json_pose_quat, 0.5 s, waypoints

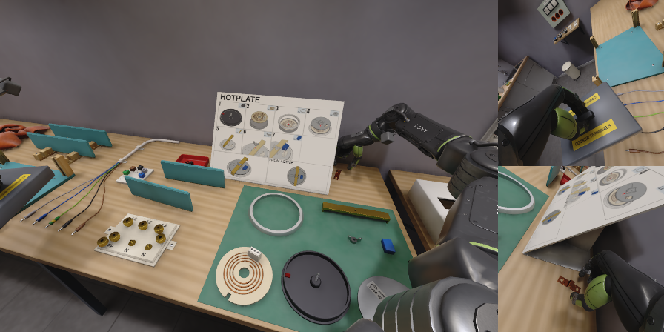R 421 -648 898, 0 1 -100, 89 45 0, 21, tips 15 22 125, 15 72 125, 7 43 74, -10 40 66, -22 39 59. L 651 246 1047, -1 0 -100, -39 -92 0, 9, tips 15 -35 124, 24 -59 125, 7 -59 125, -10 -43 56, -22 -41 51. Base. Head -32 36. Camera 97 -49 1323, 69 -43 -59, -53 -85 0
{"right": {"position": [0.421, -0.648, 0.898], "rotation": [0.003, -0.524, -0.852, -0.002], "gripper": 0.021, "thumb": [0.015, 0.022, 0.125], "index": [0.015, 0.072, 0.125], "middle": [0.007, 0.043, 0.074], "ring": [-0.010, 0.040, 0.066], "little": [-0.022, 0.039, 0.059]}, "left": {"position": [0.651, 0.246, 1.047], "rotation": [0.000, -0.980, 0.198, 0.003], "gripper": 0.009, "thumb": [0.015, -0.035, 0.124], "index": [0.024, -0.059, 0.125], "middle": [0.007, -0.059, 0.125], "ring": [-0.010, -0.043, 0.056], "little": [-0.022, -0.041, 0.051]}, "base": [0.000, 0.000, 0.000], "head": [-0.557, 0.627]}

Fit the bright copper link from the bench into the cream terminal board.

{"right": {"position": [0.427, -0.643, 0.865], "rotation": [0.004, -0.520, -0.854, -0.002], "gripper": 0.020, "thumb": [0.015, 0.022, 0.124], "index": [0.014, 0.072, 0.126], "little": [-0.021, 0.040, 0.058]}, "left": {"rotation": [0.000, -0.980, 0.199, 0.003], "gripper": 0.000, "thumb": [0.018, -0.053, 0.117], "index": [0.022, -0.050, 0.122], "middle": [0.006, -0.048, 0.120], "ring": [-0.010, -0.044, 0.055], "little": [-0.021, -0.041, 0.051]}, "head": [-0.556, 0.627]}
